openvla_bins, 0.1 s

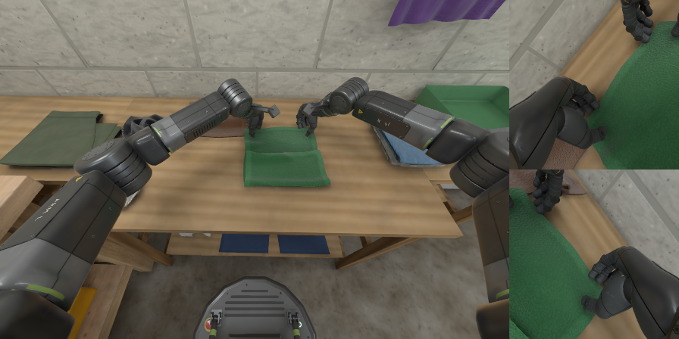R 184 -148 690, -1 58 82, -39 -76 53, 30, tips 15 24 124, 21 69 125, 4 69 125, -12 69 122, -28 72 109. L 2 -144 688, 0 57 82, -36 77 -53, 31, tips 15 -24 124, 21 -70 125, 4 -70 126, -12 -70 121, -27 -71 110. Base. Head 0 46. Camera 1272, 0 -59 -81

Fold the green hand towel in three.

128 129 129 128 128 128 81 128 128 128 128 128 128 128 128 128 128 128 128 128 128 128 128 129 129 128 128 128 82 128 128 128 128 128 128 128 128 128 128 128 128 128 128 128 128 128 128 128 128
